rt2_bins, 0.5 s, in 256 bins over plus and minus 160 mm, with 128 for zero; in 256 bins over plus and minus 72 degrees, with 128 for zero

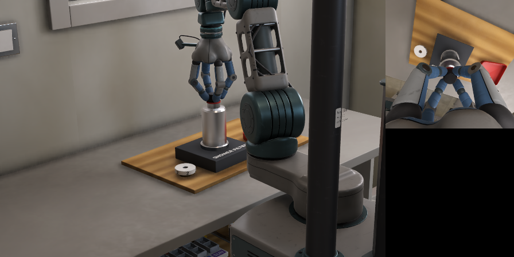R 595 -151 202, 0 0 -100, -33 -94 1, 24, tips 0 -21 157, 22 0 157, 0 23 157, -21 0 157. Base. Camera -704 939 702, 74 -58 -33, -62 -78 -3

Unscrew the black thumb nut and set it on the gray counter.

0 128 128 128 128 128 229 240 128 128 128 128 128 128 128 128 128 128 128 128 128 128 128
